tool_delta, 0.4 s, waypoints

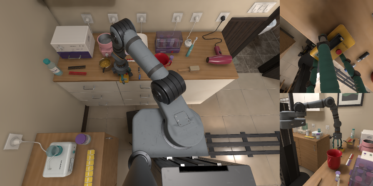R -129 886 523, -1 100 6, 1 -6 100, 88. Base. Camera 903, 0 92 40, 100 0 0

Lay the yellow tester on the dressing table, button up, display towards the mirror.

R501509476501499532488 B500500500
